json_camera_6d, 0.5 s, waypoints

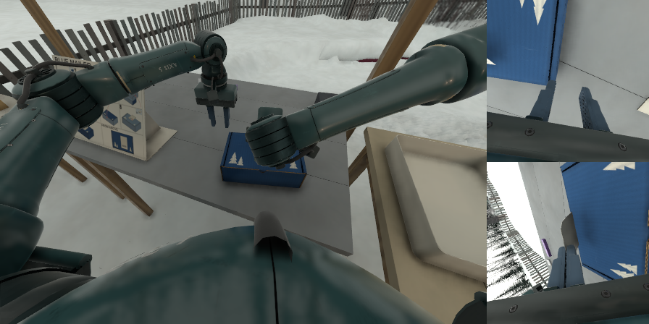R 61 -79 438, 10 -23 97, -7 97 24, 0. L -76 -130 536, 0 65 76, -99 -12 11, 35. Base. Head 7 49. Camera 453, 0 -66 -75
{"right": {"position": [0.061, -0.079, 0.438], "rotation": [0.992, 0.089, -0.085, -0.066, 0.969, 0.239], "gripper": 0.000}, "left": {"position": [-0.076, -0.130, 0.536], "rotation": [-0.164, 0.753, -0.637, -0.986, -0.125, 0.106], "gripper": 0.035}, "base": [0.000, 0.000, 0.000], "head": [0.127, 0.854]}

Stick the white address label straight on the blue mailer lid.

{"right": {"position": [0.060, -0.046, 0.467], "rotation": [0.993, 0.083, -0.080, -0.061, 0.969, 0.238], "gripper": 0.000}, "left": {"position": [-0.052, -0.122, 0.532], "rotation": [-0.155, 0.754, -0.638, -0.988, -0.118, 0.101], "gripper": 0.035}, "base": [0.000, 0.000, 0.000], "head": [0.129, 0.854]}
